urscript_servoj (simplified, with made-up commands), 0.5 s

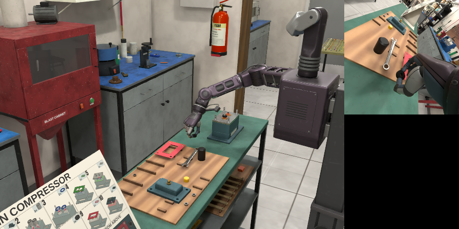R joints 81 35 -104 79 119 -44 -59, 525 -72 63, 0 -1 -100, 9 100 -1, 10, tips 14 23 90, 15 55 91, 6 37 55, -8 33 50, -18 33 45. Torso joints 736. Base. Camera -214 1130 775, 54 -75 -39, -81 -58 0
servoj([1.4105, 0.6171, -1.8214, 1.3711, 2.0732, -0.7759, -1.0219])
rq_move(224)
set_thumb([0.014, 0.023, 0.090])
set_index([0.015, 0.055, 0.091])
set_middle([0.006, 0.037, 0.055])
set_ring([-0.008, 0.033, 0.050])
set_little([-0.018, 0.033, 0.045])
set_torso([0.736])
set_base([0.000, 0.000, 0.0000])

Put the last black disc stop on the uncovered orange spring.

servoj([1.6419, 0.9829, -1.9677, 1.6830, 1.9574, -0.6742, -0.6438])
rq_move(255)
set_thumb([0.014, 0.026, 0.089])
set_index([0.015, 0.050, 0.090])
set_middle([0.006, 0.037, 0.054])
set_ring([-0.009, 0.034, 0.049])
set_little([-0.018, 0.034, 0.044])
set_torso([0.732])
set_base([0.000, 0.000, 0.0002])
